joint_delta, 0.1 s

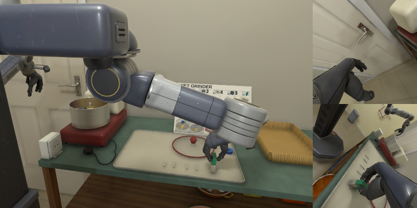R joints 89 74 -101 58 121 -82 -132, 369 -501 72, 26 0 -97, 0 100 0, 14, tips 15 28 124, 24 59 126, 6 57 126, -10 40 66, -21 39 59. L joints 55 58 -49 86 25 -88 7, 563 443 239, -5 27 -96, -98 -21 0, 67, tips 15 -6 125, 24 -88 126, 7 -88 126, -10 -40 66, -21 -39 60. Torso joints 644. Base. Camera -369 -390 542, 93 16 -32, 17 -98 1

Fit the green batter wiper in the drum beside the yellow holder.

R496498496492502503495486t500501500i500497500m500498499r500500500l500500499 L500500500500500500500501t500500500i500500500m500500500r500500500l500500500 B500500500
